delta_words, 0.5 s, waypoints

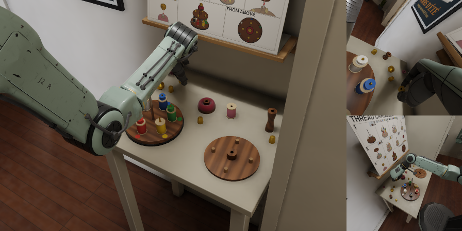R -30 724 907, 24 96 10, -41 0 91, 6, tips 20 38 149, 21 72 150, 9 54 76, -14 52 68. Camera 800, -5 70 71, 100 8 0

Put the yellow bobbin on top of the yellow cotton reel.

R left 2 up 12 near 45 tipnear 5 cw 14 tipleft 14 close 6t501511497i502489496m500500499r500500501
